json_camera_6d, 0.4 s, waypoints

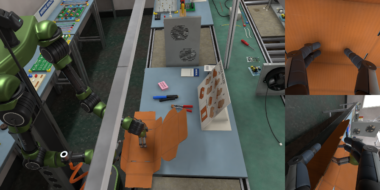R -141 325 1533, 36 -29 89, 0 -95 -31, 60, tips 0 -40 146, 12 38 147, -12 38 147. L 14 299 1607, 18 72 67, 9 -69 72, 60, tips 0 39 146, 12 -38 146, -12 -38 146. Base. Camera 1342, -11 -72 -69
{"right": {"position": [-0.141, 0.325, 1.533], "rotation": [-0.932, -0.115, 0.345, 0.004, -0.952, -0.307], "gripper": 0.060, "thumb": [0.000, -0.040, 0.146], "index": [0.012, 0.038, 0.147], "middle": [-0.012, 0.038, 0.147]}, "left": {"position": [0.014, 0.299, 1.607], "rotation": [-0.979, 0.068, 0.193, 0.094, -0.689, 0.719], "gripper": 0.060, "thumb": [0.000, 0.039, 0.146], "index": [0.012, -0.038, 0.146], "middle": [-0.012, -0.038, 0.146]}, "base": [0.000, 0.000, 0.000]}

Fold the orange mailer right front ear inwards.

{"right": {"position": [-0.137, 0.393, 1.475], "rotation": [-0.970, -0.099, 0.223, 0.011, -0.931, -0.365], "gripper": 0.060, "thumb": [0.000, -0.040, 0.146], "index": [0.012, 0.038, 0.147], "middle": [-0.012, 0.038, 0.147]}, "left": {"position": [0.012, 0.305, 1.615], "rotation": [-0.979, 0.064, 0.191, 0.097, -0.681, 0.726], "gripper": 0.058, "thumb": [0.000, 0.037, 0.146], "index": [0.012, -0.038, 0.146], "middle": [-0.012, -0.038, 0.147]}, "base": [0.000, 0.000, 0.000]}
